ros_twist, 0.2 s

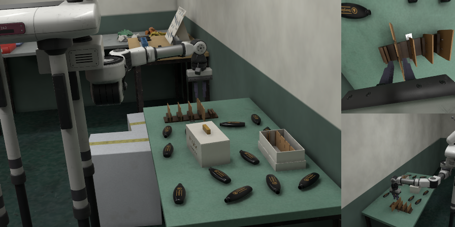R 642 453 110, 1 0 -100, -100 0 -1, 24. Base. Camera 305 -1492 708, 9 94 -33, 99 -12 -6

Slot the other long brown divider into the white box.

twist: {linear: {x: -0.001, y: -0.001, z: -0.068}, angular: {x: 0.00, y: 0.00, z: 0.00}}
gripper: {position: 0.024}
cmd_vel: {linear: {x: 0.000, y: 0.000}, angular: {z: 0.00}}
